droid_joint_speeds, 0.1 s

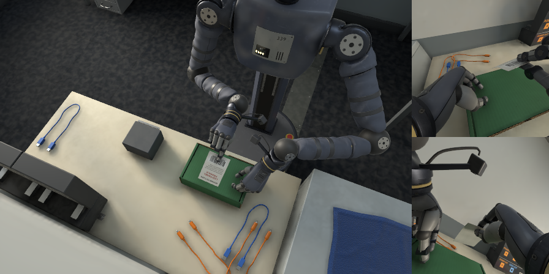R joints 6 15 -51 123 -68 -58 66, 493 -43 184, 87 0 -50, 50 0 87, 0, tips 15 40 124, 17 51 125, 6 45 63, -10 43 56, -22 42 51. L joints 37 38 -57 115 31 -57 75, 511 31 85, 0 -53 -85, -100 1 0, 11, tips 15 -28 124, 15 -65 125, 7 -44 74, -10 -40 66, -22 -39 59. Torso joints 700. Base. Camera 837 98 1082, -40 -21 -89, -40 91 -4

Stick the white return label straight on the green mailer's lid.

[-0.14, 0.05, -0.05, -0.02, -0.20, 0.03, 0.17, 1.00, 0.000, 0.000, 0.000, 0.000, 0.000, 0.000, 0.000, 0.000, 0.000, 0.000, 0.000, 0.000, 0.000, 0.000, 0.000, 0.07, 0.08, 0.07, 0.12, 0.14, -0.11, -0.01, 0.82, 0.001, 0.010, 0.000, 0.000, -0.010, -0.005, 0.000, 0.000, 0.000, 0.000, 0.000, 0.000, 0.000, 0.000, 0.000, 0.000, 0.000, 0.000, 0.00]
